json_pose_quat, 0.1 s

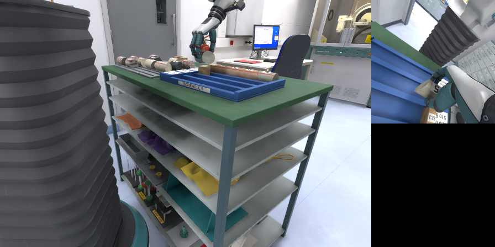R 246 -521 986, 0 1 -100, -54 84 1, 42, tips 15 19 124, 24 76 125, 6 76 125, -10 43 55, -22 42 51. Base. Camera -585 -451 1060, 91 0 -41, 0 -100 1
{"arm": {"position": [0.246, -0.521, 0.986], "rotation": [0.000, -0.281, 0.960, 0.004], "gripper": 0.042, "thumb": [0.015, 0.019, 0.124], "index": [0.024, 0.076, 0.125], "middle": [0.006, 0.076, 0.125], "ring": [-0.010, 0.043, 0.055], "little": [-0.022, 0.042, 0.051]}, "base": [0.000, 0.000, 0.000]}

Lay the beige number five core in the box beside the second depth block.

{"arm": {"position": [0.247, -0.521, 0.987], "gripper": 0.027, "thumb": [0.019, 0.054, 0.113], "index": [0.022, 0.057, 0.121], "middle": [0.006, 0.059, 0.120], "ring": [-0.010, 0.043, 0.056]}, "base": [-0.014, -0.027, 0.043]}
